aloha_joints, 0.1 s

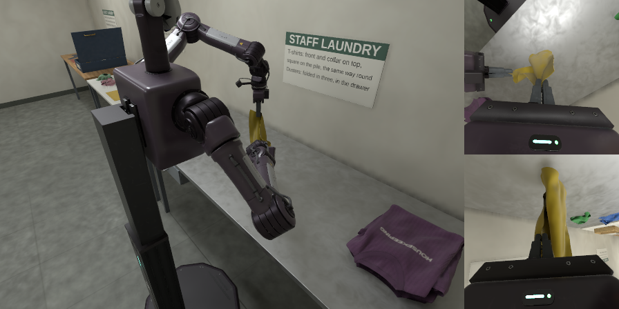R joints 8 48 -47 125 -9 -38 42, 461 -45 1055, 67 49 -56, -61 79 -5, 2. L joints 124 13 -124 90 -65 33 121, 517 65 1194, 1 0 -100, 68 73 1, 2. Torso joints 901. Base. Camera -244 -774 1693, 49 69 -54, 80 -60 -4
[2.170, 0.234, -2.170, 1.575, -1.127, 0.568, 2.114, 0.02, 0.131, 0.845, -0.818, 2.176, -0.149, -0.661, 0.739, 0.02, 0.901, 0.000, 0.000, 0.000]

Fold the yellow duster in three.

[2.183, 0.260, -2.180, 1.626, -1.109, 0.554, 2.034, 0.04, 0.204, 0.899, -0.736, 2.196, -0.448, -0.599, 0.949, 0.03, 0.901, 0.000, 0.000, 0.000]
